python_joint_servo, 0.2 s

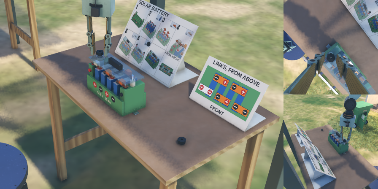R joints 38 37 124 0 19 100, 519 -383 984, -1 0 -100, 67 -74 -1, 44. Torso joints 231. Base. Camera -320 -1713 1787, 53 65 -55, 79 -61 3
arm.servo_j([0.663, 0.644, 2.163, -0.008, 0.340, 1.748])
arm.gripper.move(0.044)
torso.move(0.231)
base.move(0.000, 0.000, 0.000)

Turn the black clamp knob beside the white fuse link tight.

arm.servo_j([0.661, 0.644, 2.164, -0.015, 0.338, 1.407])
